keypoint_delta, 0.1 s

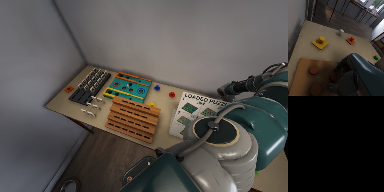R 587 666 332, 12 99 12, 67 1 -75, 20, tips 15 22 124, 15 71 126, 7 43 74, -10 40 66, -21 39 59. Base. Head -34 54. Camera 690, 0 82 58, 100 0 0

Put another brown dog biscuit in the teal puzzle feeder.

R499500500501501500501500500t500500500i500500500m500500500r500500500l500500500 B500500500 E501500
